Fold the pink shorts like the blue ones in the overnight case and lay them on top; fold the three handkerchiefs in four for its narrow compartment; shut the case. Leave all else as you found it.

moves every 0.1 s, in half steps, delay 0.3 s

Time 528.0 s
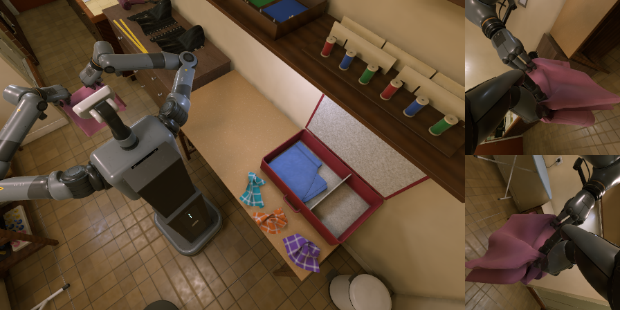C562 R331706458465587535430500429000t520535624i524554626m506550626r486543556e447688475 L305703431465587534431500428001t514468623i524451625m506450625r486457557e290685313

B437500500
B435500500
B435500501
B435500501
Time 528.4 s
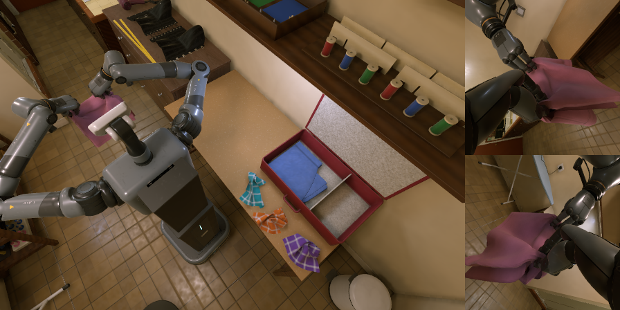C562 R347705441465587535430500429000t520535624i524554626m506550625r486543556e463688459 L321703415465587534431500428001t514468623i524451625m506450625r486457557e307685297

B438500501
B443500500
B449500500
B456500500
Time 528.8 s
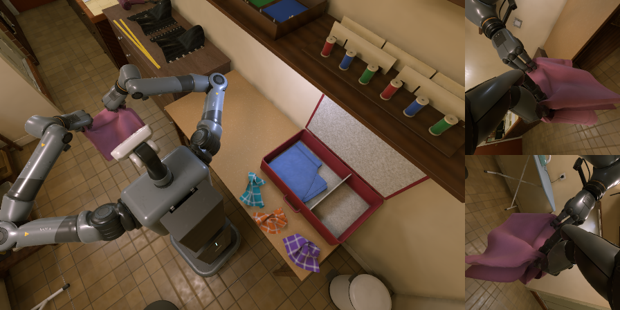C562 R368705421464587535430500428000t520535624i524554626m506550626r486543556e484688439 L342702394464587535431500428001t514468623i524451625m506450625r486457557e327685277

B465500501
B476500500
B486500500
B495500499
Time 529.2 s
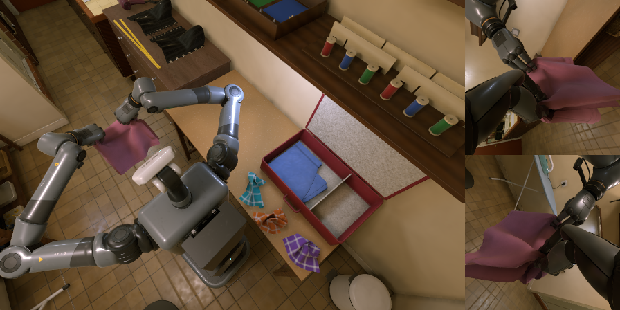C562 R385705404464587535430500428000t520535624i524554626m506550626r486543556e500688423 L359702378464587535431500428001t514468623i524451625m506450625r486457557e344685261

B500500495
B501500489
B500500481
B500500475
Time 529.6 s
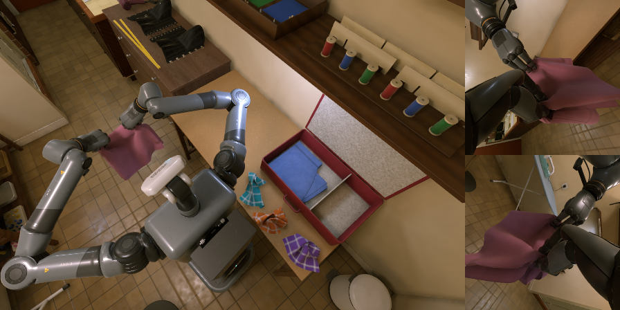C562 R390705399464586535430500428000t520535624i524554626m506550626r486543556e505688418 L364702373464587535431500428001t514468623i524451625m506450625r486457557e349685256

R506498500 B500500469
L504498501 B500500463
R501500502 L501500502 B500500457
B500500452
